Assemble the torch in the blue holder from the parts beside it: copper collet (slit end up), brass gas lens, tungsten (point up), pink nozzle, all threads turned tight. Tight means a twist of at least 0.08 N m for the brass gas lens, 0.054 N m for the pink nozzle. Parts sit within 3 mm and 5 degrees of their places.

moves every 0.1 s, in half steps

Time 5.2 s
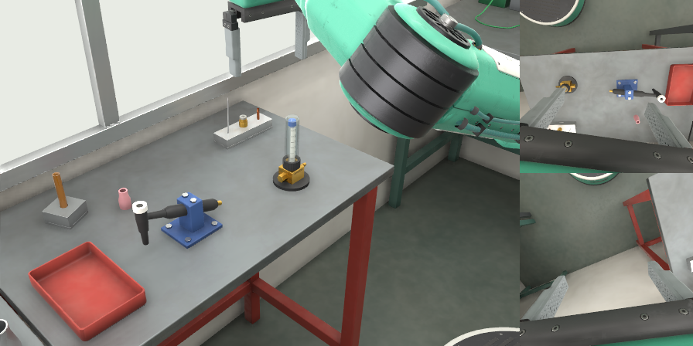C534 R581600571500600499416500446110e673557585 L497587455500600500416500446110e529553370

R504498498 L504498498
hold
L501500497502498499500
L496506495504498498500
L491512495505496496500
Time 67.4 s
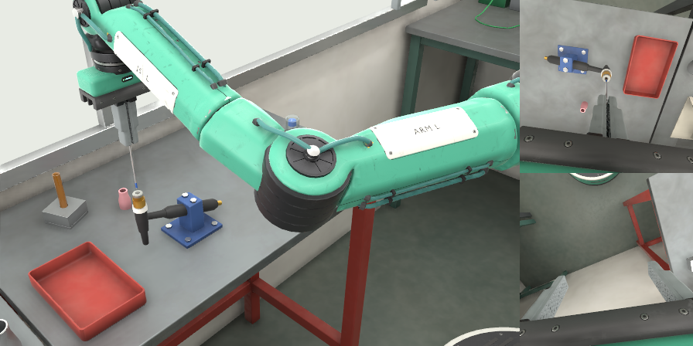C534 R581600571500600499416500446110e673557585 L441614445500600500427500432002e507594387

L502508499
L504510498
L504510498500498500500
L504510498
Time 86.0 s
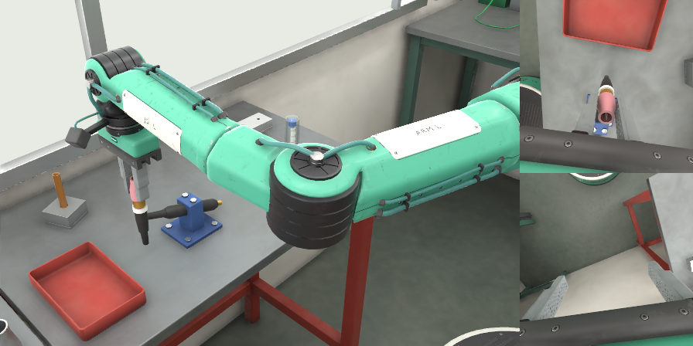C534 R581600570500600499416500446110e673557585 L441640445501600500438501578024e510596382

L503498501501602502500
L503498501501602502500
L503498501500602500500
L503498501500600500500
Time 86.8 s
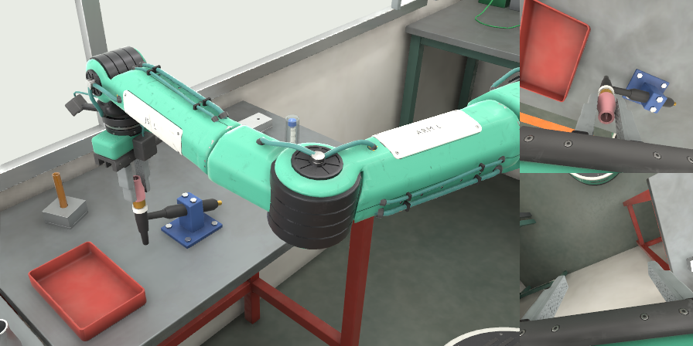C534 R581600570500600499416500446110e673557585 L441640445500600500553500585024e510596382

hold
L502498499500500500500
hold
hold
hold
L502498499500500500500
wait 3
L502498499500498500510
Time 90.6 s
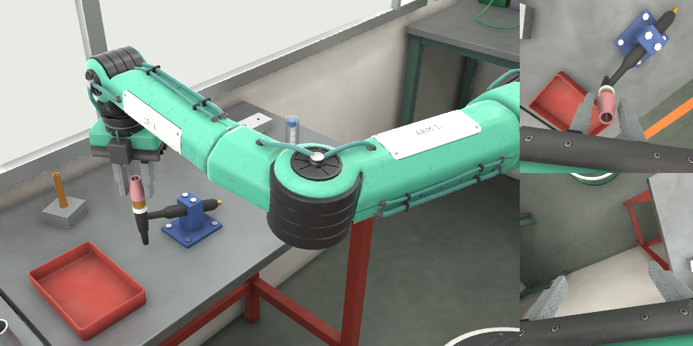C534 R581600570500600499416500446110e673557585 L441640445501600500599499485033e510596382

hold
L504498498
L504498498501502502484
L504498498500514500500
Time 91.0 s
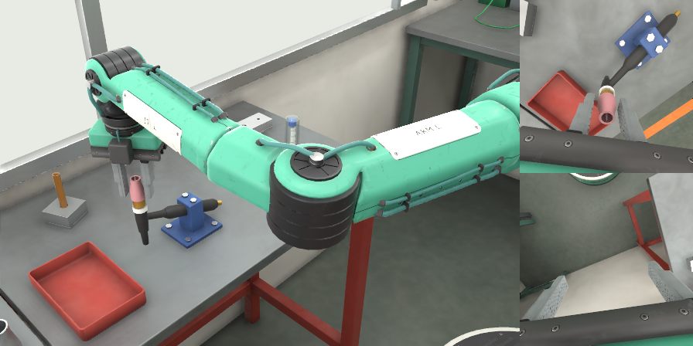C534 R581600570500600499416500446110e673557585 L441640445500600500599500486032e510596382

L506496498500530500500
L504496498500562500500
L504496498500594500500
L504496498501608502500
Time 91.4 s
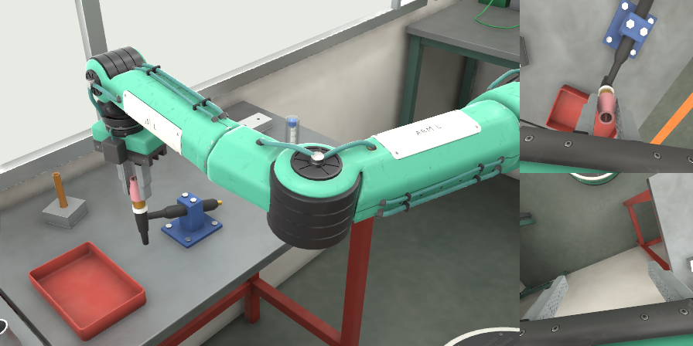C534 R581600571500600499416500446110e673557585 L441640445501600500588499453024e510596382

L504496498501612502500
L504496498498610501500
L504496498498610501500
L504496498500612500500
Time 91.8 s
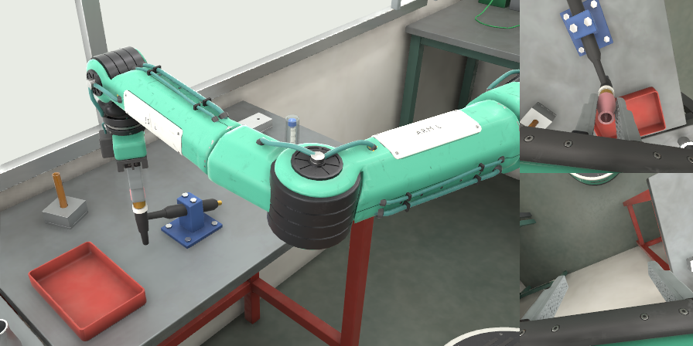C534 R581600570500600499416500446110e673557585 L441640445500600500524500403024e510595382

L504496498500604500500
L504496498500578500504
L504496498500550500500
L504496498500538500500
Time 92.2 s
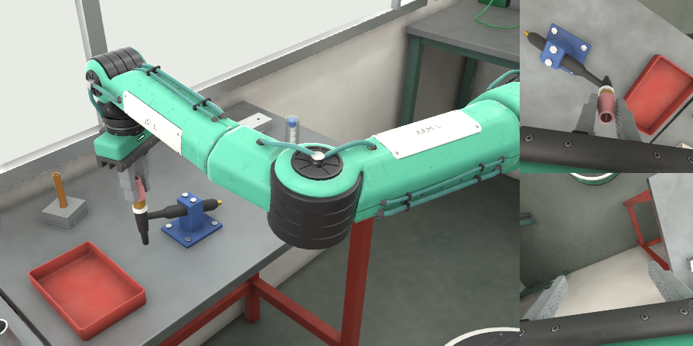C534 R581600570500600499416500446110e673557585 L441640445501600500455500411024e510595382

L504496498501536502500
L504496498501536502500
L502496499500542500500
L502496499498566501500
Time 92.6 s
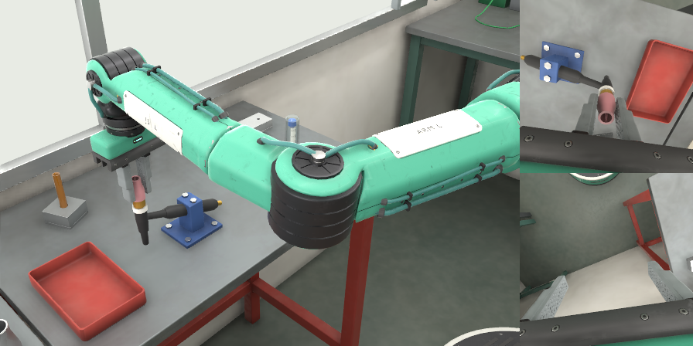C534 R581600571500600499416500446110e673557585 L441640445501600500431501428024e510595382

L503496501501594502500
L502496499500608500500
L504496498500610500500
L504496498501610502500
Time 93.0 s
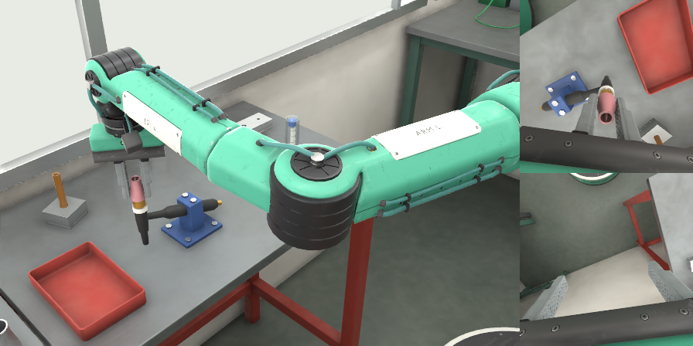C534 R581600570500600499416500446110e673557585 L441640445501600500400501495024e510596382

L503496501501612502500
L503496501498610501500
L503498501501610502500
L504496500501608502500
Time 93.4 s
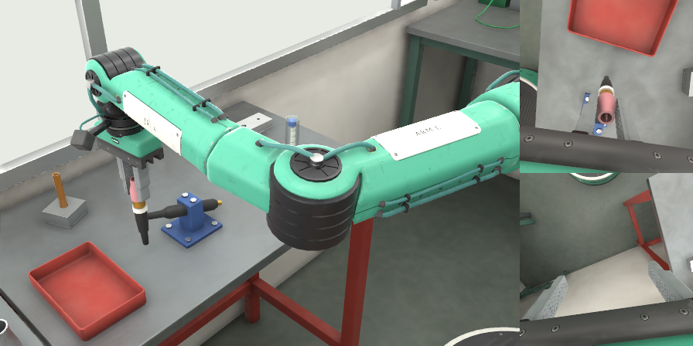C534 R581600570500600499416500446110e673557585 L441640445501600500430500571024e510596382

L504496498501604502500
L504496498500580500500
L504496500500552500500
L504496500500538500500
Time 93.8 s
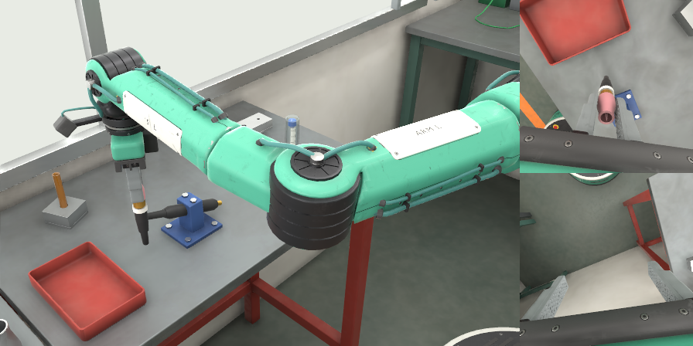C534 R581600571500600499416500446110e673557585 L441640445500600500480500598024e510596382

L504496500500536500500
L504496500500538500500
L504496500500542500500
L504496500500566500500
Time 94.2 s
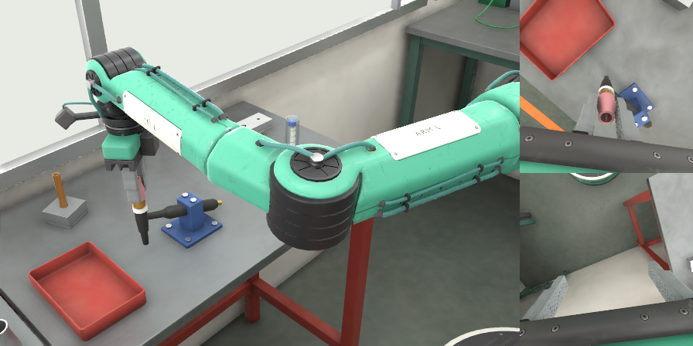C534 R581600570500600499416500446110e673557585 L441640445500600500513500599024e510596382

L504496500500586500500
L504496500500560500500
L504496498500522500500
hold
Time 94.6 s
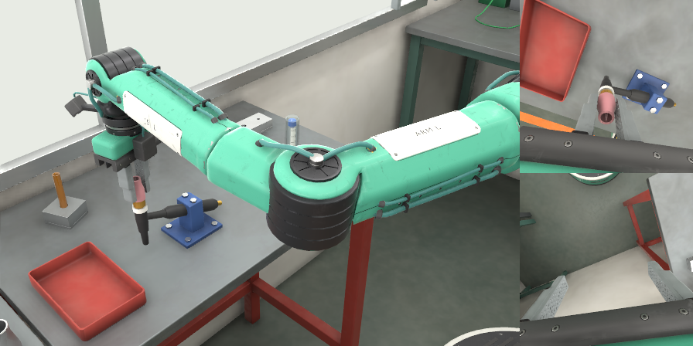C534 R581600570500600499416500446110e673557585 L441640445500600500552500585024e510596382

hold
L504496498501486502510
L504496500501466502509
L504498498500434500500
